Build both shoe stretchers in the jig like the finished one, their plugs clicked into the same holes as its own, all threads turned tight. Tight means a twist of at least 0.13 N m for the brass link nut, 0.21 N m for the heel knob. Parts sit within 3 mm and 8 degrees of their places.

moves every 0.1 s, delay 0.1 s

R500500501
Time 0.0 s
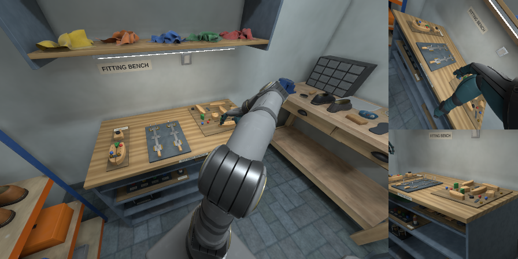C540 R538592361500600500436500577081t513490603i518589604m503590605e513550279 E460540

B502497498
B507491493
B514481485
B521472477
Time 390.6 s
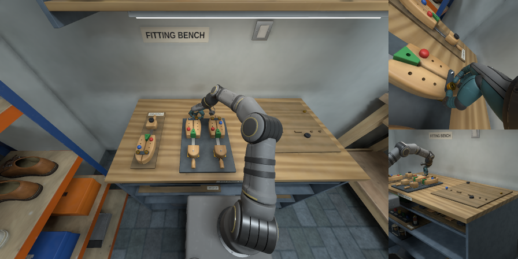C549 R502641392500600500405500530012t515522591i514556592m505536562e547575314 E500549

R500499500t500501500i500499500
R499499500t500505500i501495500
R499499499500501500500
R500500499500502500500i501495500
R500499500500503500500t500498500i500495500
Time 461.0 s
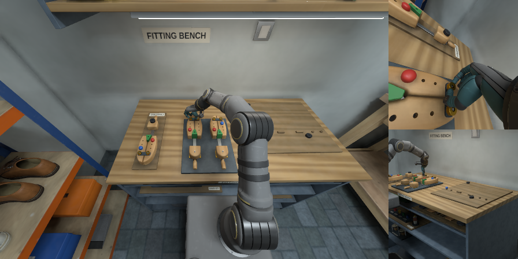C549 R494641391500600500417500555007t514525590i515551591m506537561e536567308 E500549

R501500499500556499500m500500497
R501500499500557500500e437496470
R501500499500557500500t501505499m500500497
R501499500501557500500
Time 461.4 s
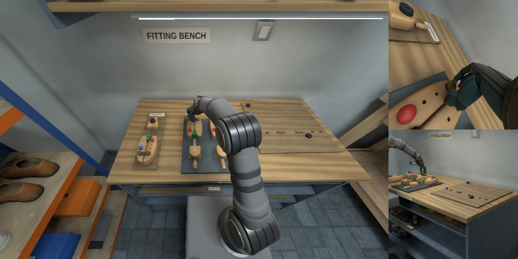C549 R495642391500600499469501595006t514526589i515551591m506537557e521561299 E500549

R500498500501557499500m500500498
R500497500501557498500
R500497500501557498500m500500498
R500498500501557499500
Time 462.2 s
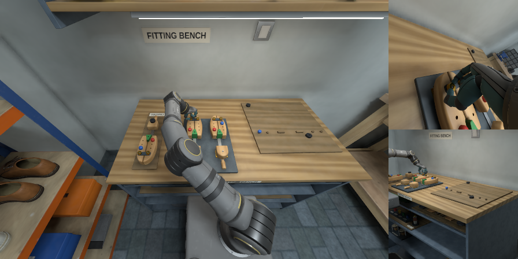C549 R495641391500600500587500550006t514525590i515550592m506537553e492587299 E500549

hold
hold
R500499500499499500500t501504499i501496499
R500498500500495500500t499500500i500499500m500499501
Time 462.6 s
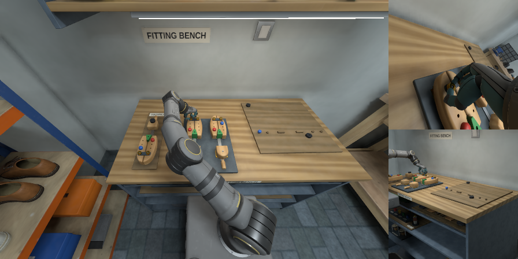C549 R495641391500600500589500546006t514526590i515551592m506538553e492588300 E500549

R501498501500479500500t500499500i500501500
R501497501500461500500t500498500i500502500
R501498501500450500500t500497499i500502499
R502498500500447500500t500497500i500503500
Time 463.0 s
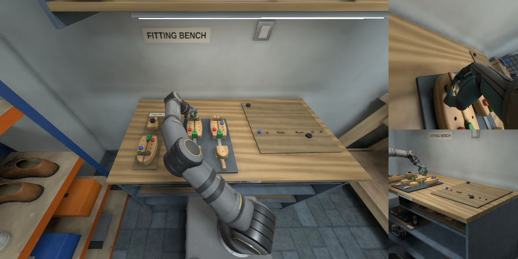C549 R495640391500600500576500565008t514524591i515552592m506537553e492582295 E500549

R502500501500446500500i500504500m500500501
R501500501500446501500i499503500m500499505
R500500501500446501500t500501500m500500505
R500498501500446500500t500501500m500500505
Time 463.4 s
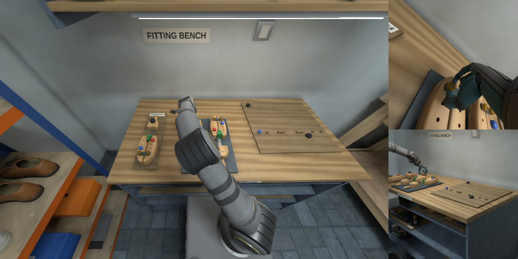C549 R495641391500600499518501598012t514522591i515556592m506537555e504566292 E500549

R500497502501446500500m500500504
R500497502500446501500m500500503e556502526
R500497502500446502500
R500498502500448502500m500500501
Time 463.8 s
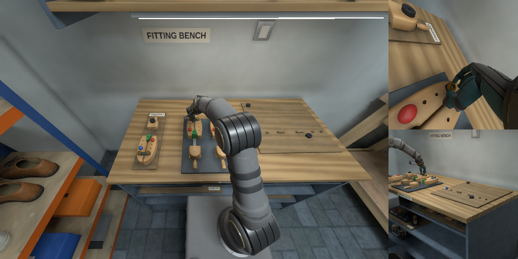C549 R494641391502600500452501588011t514522591i514557592m506536561e526561300 E500549

R501500502500458502500
R502502501499470502500
R501502500499484501500
R501501500
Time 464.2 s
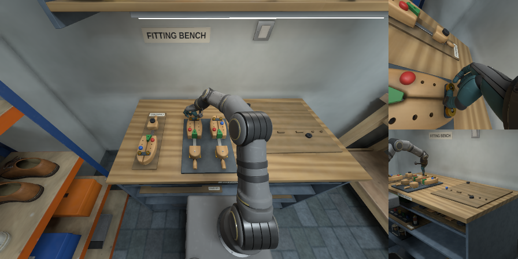C549 R494640391500600501413500550011t514522591i514557592m506536562e535568309 E500549

hold
hold
R501500500t501505500i501495500
R501500500500501500500
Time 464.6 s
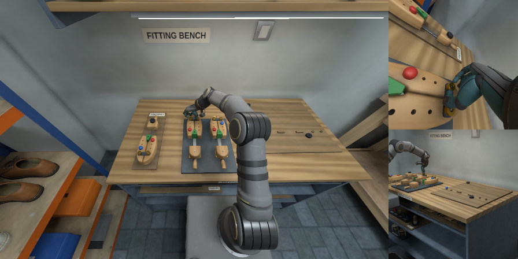C549 R494641391500600500411500545011t514523591i514557592m506536562e536569310 E500549

Ri501495500
R500500500500502500500t500498500i500495500
R500500500500503500500t500499499i500498499
R500500500500508500500t500502498i500497498m500500499
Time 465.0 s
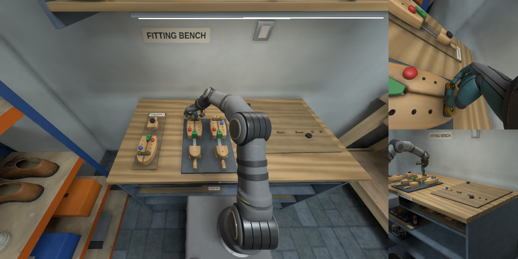C549 R494641391500600500411500546007t514524591i515551592m506536562e536569310 E500549

R501500500500523500500t501506497i501496497m500500497
R501500499500540500500t501504498i501497498
R501500499500552500500t501505499i501496499m500500497
R501500499500556500500m500500497
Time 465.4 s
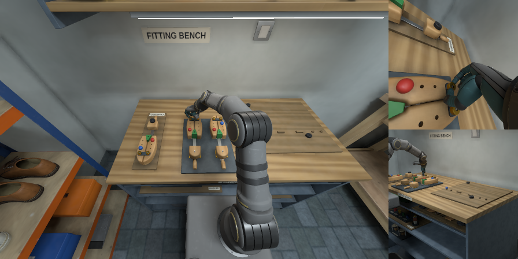C549 R494641391500600500431501573006t514525590i515551591m506536559e533565306 E500549

R501501499500557500500t501505499i501494498
R501501499500557500500t501506498i501493497m500500497
R501500499500557499500
R500499500501557499500m500500498e430535481
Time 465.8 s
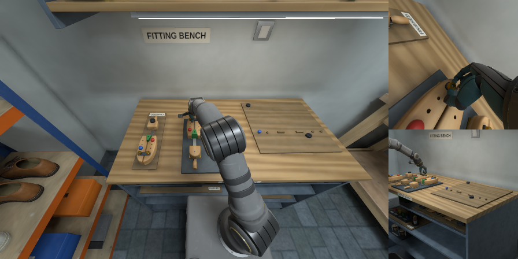C549 R495642391499600498496502600005t514526590i515551592m506537556e515562296 E500549

R500498500501557498500m500500498
R499497500501557498500
R499498500501557499500
R500499500501554499500m500501499
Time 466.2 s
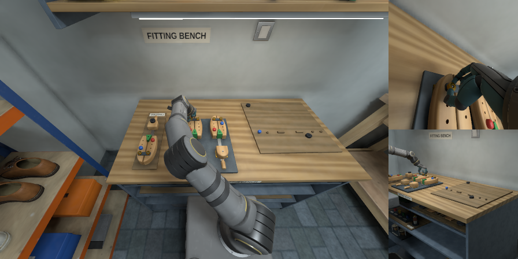C549 R495641391499600499562501578006t514525590i515551592m506537554e494576292 E500549

R500500499501537499500
R500500499500518499500
hold
hold
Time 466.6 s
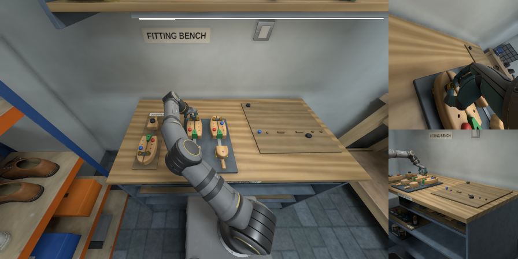C549 R495641390500600501589500546006t514525590i515551592m506538553e491588299 E500549

hold
R500498500499499500500t501503499i500497499
R500497501499494500500t500499500i500499500
R500496501500475500500i500501500
R501497501500454500500t500498500i500502500
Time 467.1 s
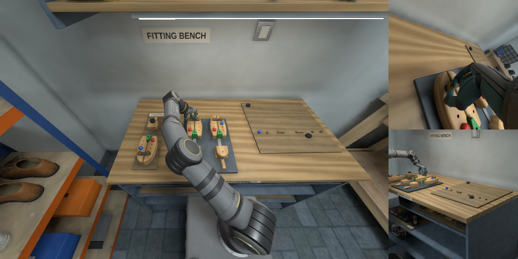C549 R495641391500600500586500550007t514525591i515551592m506538553e492588299 E500549

R502498500500440500500t500498500i500503500
R502500500500436500500t500497500i500503500
R501501501500436501500t500498500i500503500
R500500501500437501500t500499500i499503499m500499504
